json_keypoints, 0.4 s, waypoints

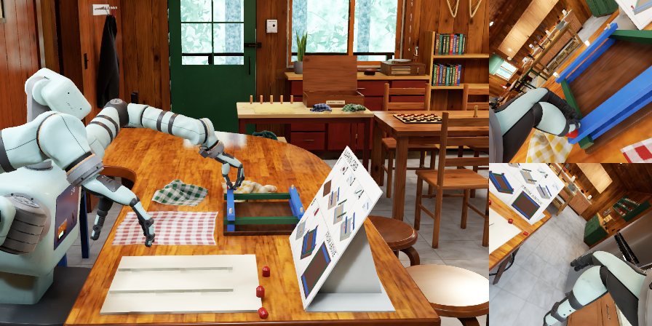R 359 -440 1243, 1 0 -100, 98 -17 0, 81, tips 13 -10 103, 18 89 104, 3 90 105. L 509 440 1076, 0 -1 -100, -98 -19 0, 0, tips 13 -34 104, 17 -45 105, 4 -48 105. Base. Camera 595 -1439 1626, -3 97 -24, 100 3 0
{"right": {"points": [358.8, -439.9, 1362.6, 309.9, -431.0, 1242.3, 408.9, -448.5, 1242.8], "thumb": [12.6, -10.3, 103.3], "index": [17.8, 89.0, 104.3], "middle": [3.4, 89.6, 105.3]}, "left": {"points": [508.8, 441.7, 1196.0, 499.3, 438.0, 1076.1, 518.9, 441.8, 1076.0], "thumb": [13.1, -34.1, 104.0], "index": [17.5, -45.5, 105.5], "middle": [3.8, -47.8, 104.8]}, "base": [0.0, 0.0, 0.000]}

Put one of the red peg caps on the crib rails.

{"right": {"points": [358.6, -439.3, 1362.3, 309.8, -430.2, 1242.1, 408.9, -447.7, 1242.6]}, "left": {"points": [508.9, 441.5, 1192.0, 499.3, 438.0, 1072.1, 518.9, 441.8, 1072.0], "thumb": [15.2, -57.0, 93.8], "index": [16.6, -29.2, 98.6], "middle": [3.7, -39.2, 101.4]}, "base": [0.7, 0.0, 0.000]}
